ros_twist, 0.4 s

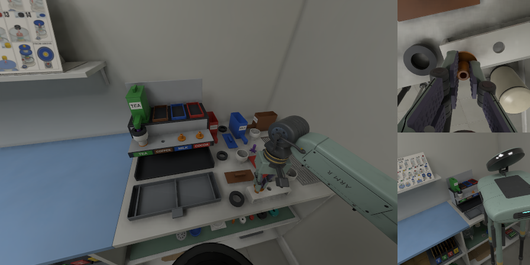R 556 -141 96, 0 0 -100, 17 -98 0, 12. Base. Head 13 38. Camera 240 20 548, 77 18 -62, 23 -97 0

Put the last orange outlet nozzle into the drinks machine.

twist: {linear: {x: 0.026, y: 0.132, z: 0.148}, angular: {x: 0.00, y: -0.01, z: 0.02}}
gripper: {position: 0.008}
cmd_vel: {linear: {x: 0.000, y: 0.000}, angular: {z: 0.000}}
head: {pan: 0.00, tilt: 0.00}
